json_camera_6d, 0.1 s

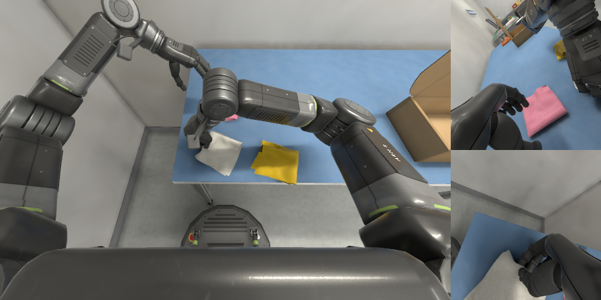R -63 -15 483, 23 52 82, -89 -22 39, 0, tips 18 46 120, 24 59 125, 4 58 124, -12 56 122, -28 58 109. L -100 -209 488, 15 45 88, -99 6 13, 60, tips 15 -9 124, 21 -84 125, 4 -84 125, -13 -85 122, -27 -87 109. Base. Head 0 54. Camera 1249, 0 -45 -89
{"right": {"position": [-0.063, -0.015, 0.483], "rotation": [-0.383, 0.824, -0.418, -0.894, -0.216, 0.393], "gripper": 0.000, "thumb": [0.018, 0.046, 0.120], "index": [0.024, 0.059, 0.125], "middle": [0.004, 0.058, 0.124], "ring": [-0.012, 0.056, 0.122], "little": [-0.028, 0.058, 0.109]}, "left": {"position": [-0.100, -0.209, 0.488], "rotation": [-0.004, 0.892, -0.451, -0.989, 0.064, 0.134], "gripper": 0.060, "thumb": [0.015, -0.009, 0.124], "index": [0.021, -0.084, 0.125], "middle": [0.004, -0.084, 0.125], "ring": [-0.013, -0.085, 0.122], "little": [-0.027, -0.087, 0.109]}, "base": [0.000, 0.000, 0.000], "head": [0.000, 0.948]}

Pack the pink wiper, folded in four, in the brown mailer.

{"right": {"position": [-0.061, -0.019, 0.471], "rotation": [-0.383, 0.824, -0.417, -0.894, -0.217, 0.393], "gripper": 0.000, "thumb": [0.020, 0.073, 0.104], "index": [0.020, 0.037, 0.115], "middle": [0.005, 0.049, 0.120], "ring": [-0.012, 0.054, 0.122], "little": [-0.028, 0.056, 0.109]}, "left": {"position": [-0.100, -0.209, 0.488], "rotation": [-0.004, 0.892, -0.451, -0.989, 0.063, 0.133], "gripper": 0.060, "thumb": [0.015, -0.009, 0.124], "index": [0.021, -0.084, 0.125], "middle": [0.004, -0.084, 0.125], "ring": [-0.013, -0.085, 0.122], "little": [-0.027, -0.087, 0.109]}, "base": [0.000, 0.000, 0.000], "head": [0.000, 0.946]}
